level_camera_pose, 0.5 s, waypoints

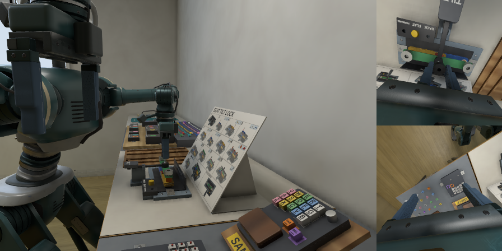R -157 35 304, 0 100 0, 9 0 100, 110. L -81 227 826, 0 100 -1, -20 1 98, 29. Base. Camera 332, 0 15 99, 100 -1 0
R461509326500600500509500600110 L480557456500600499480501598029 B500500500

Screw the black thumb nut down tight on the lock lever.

L479559456501600499479501598000
